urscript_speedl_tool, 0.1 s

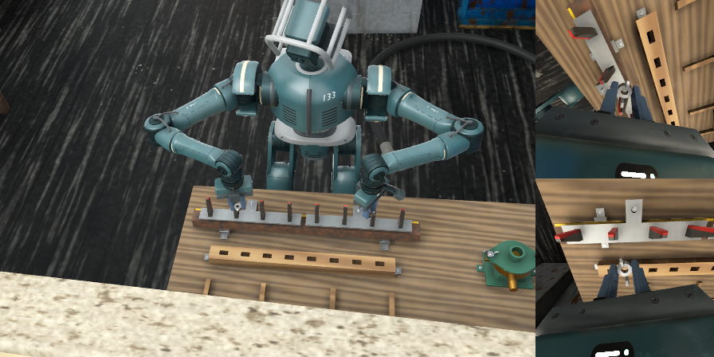R -194 1406 1014, 0 100 -1, 100 0 8, 24. L 215 1402 970, 1 100 -2, -69 -1 -72, 24. Base. Camera 1589, -5 78 62, 100 7 0

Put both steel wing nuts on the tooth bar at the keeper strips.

speedl(in_tool([0.015, 0.064, 0.010, -0.10, 0.04, -0.47]), a=5) # right
rq_move(255) # right
speedl(in_tool([-0.067, 0.006, 0.015, -0.01, 0.01, -0.34]), a=5) # left
rq_move(255) # left
set_base([0.000, 0.000, 0.00])
